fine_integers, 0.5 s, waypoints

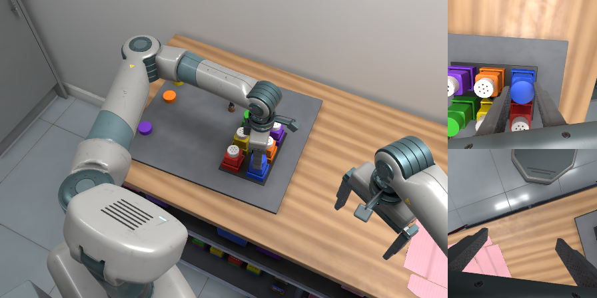R 510 -115 1098, 0 0 -100, 0 100 0, 128. L 530 249 898, 0 0 -100, -75 -66 0, 43. Base. Camera 68 -253 1958, 31 46 -83, 81 -59 -2
50959,-11531,109778,-11,-31394,25,12800,52988,24880,89822,28639,-12887,-56,4258,0,0,0

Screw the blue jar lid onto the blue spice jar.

50947,-11525,109792,-11,-31398,17,12800,52899,24867,89643,30834,-6343,-10,5758,2,2,-4
